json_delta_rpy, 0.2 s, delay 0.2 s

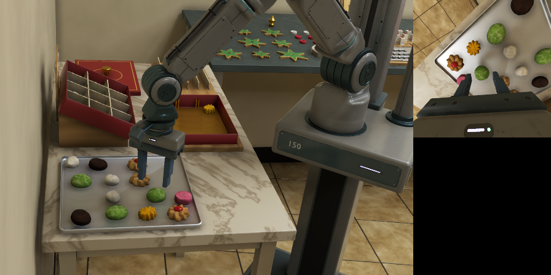R 529 -272 51, 1 0 -100, 11 -99 1, 49. Base. Camera 1488 283 755, -80 -37 -47, -46 88 10

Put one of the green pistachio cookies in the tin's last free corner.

{"arm": {"position": {"x": -5.7, "y": -0.3, "z": -17.3}, "rotation": {"roll": 0.3, "pitch": -3.6, "yaw": 0.0}}}
